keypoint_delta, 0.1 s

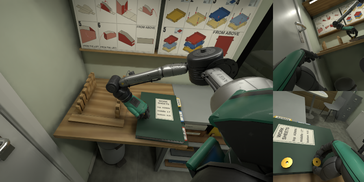R 49 485 401, 15 96 22, 85 -2 -53, 16, tips 15 32 124, 24 64 126, 6 63 125, -10 43 56, -22 42 50. L -270 574 -64, 27 59 76, 18 75 -64, 96, tips 15 12 123, 21 -106 124, 4 -106 125, -13 -107 122, -28 -104 102. Base. Head -38 36. Camera 1353, 3 64 77, 100 -5 0

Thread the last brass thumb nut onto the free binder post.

R488500515539500474498501475t505521493i498485495m500491497r500500500l500500500 L500500500 B500500500 E500500
